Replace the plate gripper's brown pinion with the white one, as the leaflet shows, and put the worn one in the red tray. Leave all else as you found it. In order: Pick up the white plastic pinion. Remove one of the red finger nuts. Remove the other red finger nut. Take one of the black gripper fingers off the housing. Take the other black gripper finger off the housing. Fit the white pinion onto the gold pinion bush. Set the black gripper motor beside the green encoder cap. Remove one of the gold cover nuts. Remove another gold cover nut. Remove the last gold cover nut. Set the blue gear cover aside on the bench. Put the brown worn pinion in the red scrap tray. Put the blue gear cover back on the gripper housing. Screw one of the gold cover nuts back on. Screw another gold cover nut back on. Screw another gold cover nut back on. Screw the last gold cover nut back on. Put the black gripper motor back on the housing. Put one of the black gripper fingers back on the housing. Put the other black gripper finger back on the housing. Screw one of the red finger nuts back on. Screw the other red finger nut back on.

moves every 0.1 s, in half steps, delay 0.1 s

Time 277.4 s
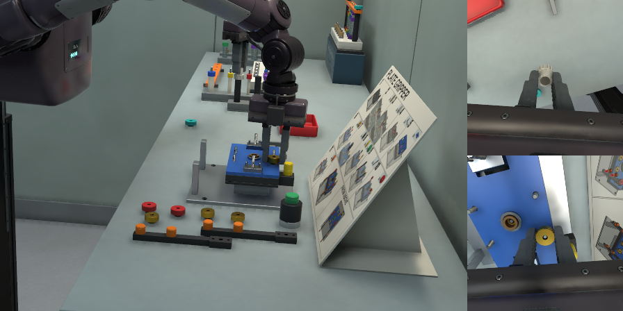C518 R528611586500600500600500491024e465516549 L509586683500600500452500412017e451508729

R496498500500392500500e502504504
R496498500500392500500e502502506
R496498500502390500500e502502504
R496498500502390500500e504504504
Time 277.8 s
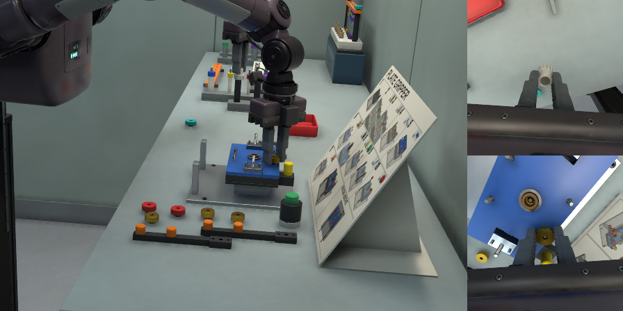C518 R528611586500600500574500568024e465516549 L509586683500600500452500412017e451508729

R496498500500392500500e502504504
R496498500500392500500e504504506
R496498500500390500500e504506504
R496498500500390500500e504506504
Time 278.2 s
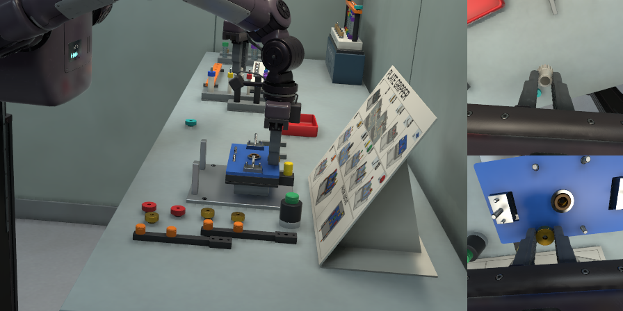C518 R528611586500600500499500600024e465516549 L509586683500600500452500412017e451508729

R496498500500392500500e502502506
R496498500500392500500e502502506
R496498500500390500500e504506504
R496498500500390500500e504506504
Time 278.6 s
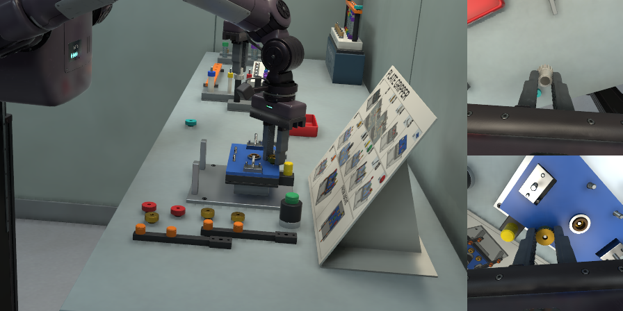C518 R528611586500600500426500567024e465516549 L509586683500600500452500412017e451508729

R496498500500392500500e503502508
R496498500500392500500e501500508
R496498500500390500500
R496498500500400500500
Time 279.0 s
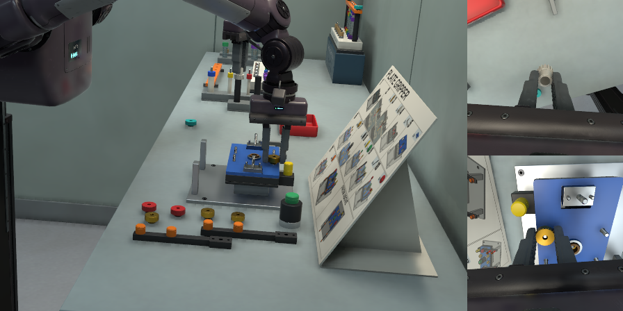C518 R528611586500600500401500490024e465515549 L509586683500600500452500412017e451508729

R496498500500442500500
R496498500500482500500
hold
hold
